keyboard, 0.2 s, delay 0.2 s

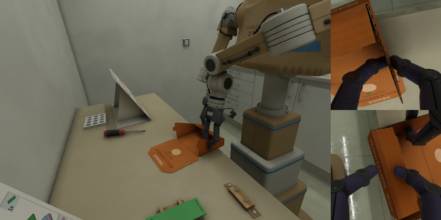R 164 377 636, -18 76 -63, -93 -33 -13, 22, tips 0 -20 146, 0 19 146. L 125 392 537, -22 96 -20, 25 -14 -96, 0, tips 0 12 145, 0 -1 145. Base. Camera 1287, -4 40 92, 100 10 0

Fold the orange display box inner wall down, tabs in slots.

R> a2 f5 w1 i2 q3 l4 x14 thumb 0 6 -3 index 0 -11 -4
